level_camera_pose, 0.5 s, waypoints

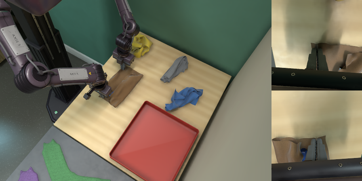R -151 1143 598, 4 100 6, -85 0 53, 2. L -48 1143 782, -4 100 -6, 86 1 -51, 2. Base. Camera 1957, 2 88 48, 100 -2 0
R462786400504600506415500553002 L488786445496600494586501449002 B500500500

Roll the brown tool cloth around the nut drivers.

R463783399503600508415498553000 L489783446494600494586502449000
